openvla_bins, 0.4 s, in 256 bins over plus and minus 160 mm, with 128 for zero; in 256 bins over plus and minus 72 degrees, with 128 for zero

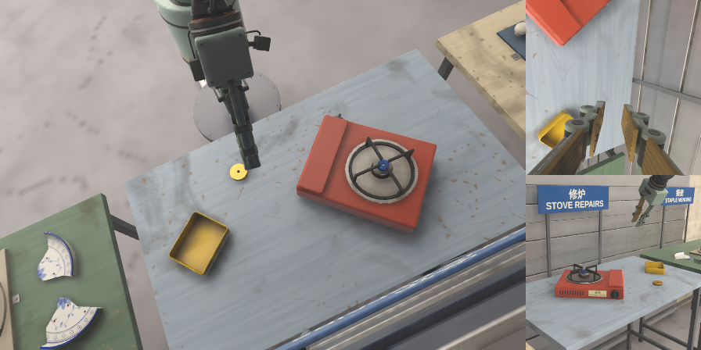R -28 -44 678, 20 84 50, 17 48 -86, 28. Camera 943, -14 -39 -91

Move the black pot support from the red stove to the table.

174 120 148 138 153 122 41
